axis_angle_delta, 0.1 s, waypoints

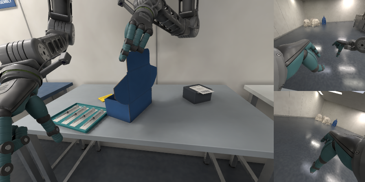R 480 -278 202, 32 24 -92, 94 -18 28, 72, tips 15 -12 123, 16 105 124, 6 43 74, -10 40 67. L 322 -99 327, 11 -51 -85, -99 1 -13, 21, tips 15 -22 124, 15 -72 125, 6 -44 74, -10 -40 67. Base. Camera 672 -141 366, -91 19 -37, 23 97 -6

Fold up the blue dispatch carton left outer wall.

right position: 0.0 0.0 0.0; gripper: 7.2; thumb: 0.0 0.0 0.0; index: 0.1 0.0 0.0; middle: 0.0 0.0 0.0; ring: 0.0 0.0 0.0
left position: -4.4 -2.9 -0.5; rotation: 0.21 0.19 -0.96 4.7; gripper: 2.1; thumb: 0.0 0.0 0.0; index: 0.0 0.0 0.0; middle: 0.0 0.0 0.0; ring: 0.0 0.0 0.1
base: 0.0 0.0 0.0
